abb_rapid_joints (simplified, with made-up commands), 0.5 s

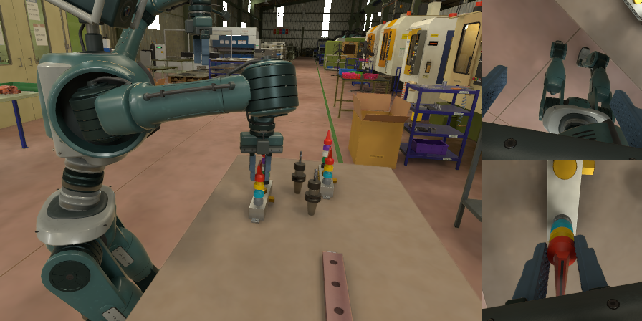R joints 103 32 -107 108 -82 78 -2, 419 -101 121, -1 0 -100, 97 -24 -1, 27. L joints 157 39 -115 107 -37 98 -120, 314 159 415, 0 0 -100, 0 -100 0, 110. Torso joints 423. Base. Camera 108 -860 457, 30 89 -34, 95 -31 2
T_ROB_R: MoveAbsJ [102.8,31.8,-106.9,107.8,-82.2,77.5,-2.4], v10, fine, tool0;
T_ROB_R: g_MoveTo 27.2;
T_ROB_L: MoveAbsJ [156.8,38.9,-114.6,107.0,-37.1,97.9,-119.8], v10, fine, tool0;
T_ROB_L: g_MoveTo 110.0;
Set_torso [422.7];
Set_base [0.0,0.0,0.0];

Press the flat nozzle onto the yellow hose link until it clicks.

T_ROB_R: MoveAbsJ [103.9,32.0,-105.9,107.7,-80.8,78.9,-2.7], v30, fine, tool0;
T_ROB_R: g_MoveTo 0.0;
T_ROB_L: MoveAbsJ [156.8,38.9,-114.6,106.9,-37.2,97.9,-119.8], v10, fine, tool0;
